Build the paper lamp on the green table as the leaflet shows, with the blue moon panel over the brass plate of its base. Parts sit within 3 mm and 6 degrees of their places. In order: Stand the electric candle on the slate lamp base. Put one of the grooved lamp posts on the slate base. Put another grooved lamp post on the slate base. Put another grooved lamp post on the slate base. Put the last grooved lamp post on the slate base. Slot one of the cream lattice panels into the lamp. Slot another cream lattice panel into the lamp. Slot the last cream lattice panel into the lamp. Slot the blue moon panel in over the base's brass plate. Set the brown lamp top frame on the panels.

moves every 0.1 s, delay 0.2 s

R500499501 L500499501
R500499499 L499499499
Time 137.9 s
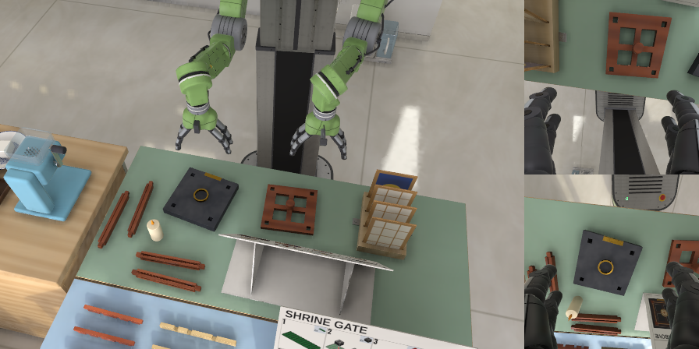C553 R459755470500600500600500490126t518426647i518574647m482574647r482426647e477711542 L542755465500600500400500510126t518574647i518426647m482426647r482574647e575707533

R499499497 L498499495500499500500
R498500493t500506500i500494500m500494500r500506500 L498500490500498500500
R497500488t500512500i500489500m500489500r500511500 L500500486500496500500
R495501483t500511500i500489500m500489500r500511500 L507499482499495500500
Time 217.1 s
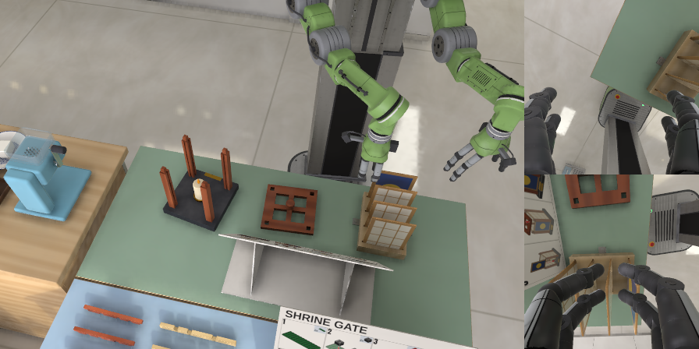C553 R580753442500600501522499597016t518484647i518516646m482516646r482484647e553701514 L656753445499600500403499477126t518574647i518426647m482426647r482574647e642705520

B506530500
B504521500
B502512500
hold
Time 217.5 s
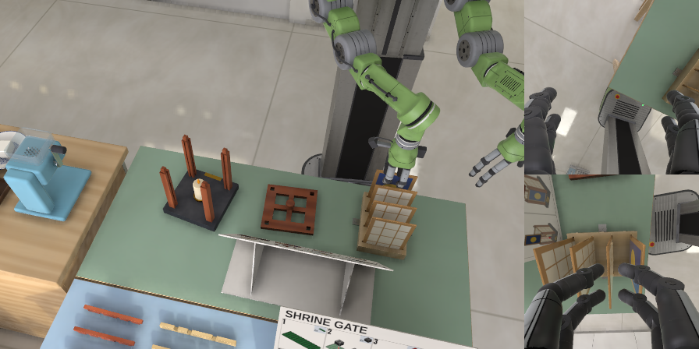C553 R594753438500600500522500597016t518484647i518516646m482516646r482484647e566701510 L669753441499600500403499477126t518574647i518426647m482426647r482574647e656705517

hold
hold
hold
hold
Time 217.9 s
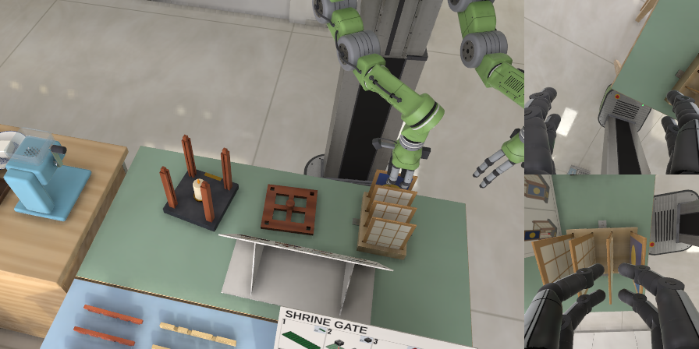C553 R593753438501600500522499597016t518484647i518516646m482516646r482484647e567701510 L669752441500600499403500477126t518574647i518426647m482426647r482574647e657705516

hold
hold
hold
hold
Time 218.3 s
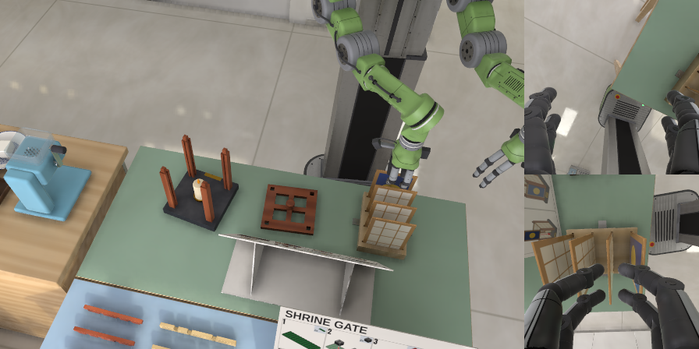C553 R594753438500600500522499597016t518484647i518516646m482516646r482484647e567701510 L669753441500600500403500477126t518574647i518426647m482426647r482574647e657705516

hold
R499502502
R500506502
R501508501
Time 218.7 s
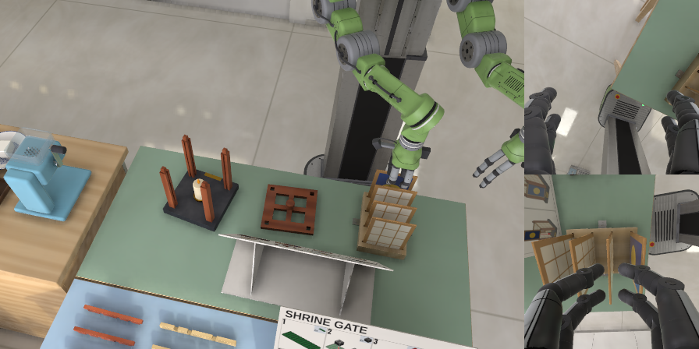C553 R594753438501600500522500597016t518484647i518516646m482516646r482484647e567701510 L669753441500600500403500477126t518574647i518426647m482426647r482574647e657705516

R501508501
R500508502
R500507502
hold
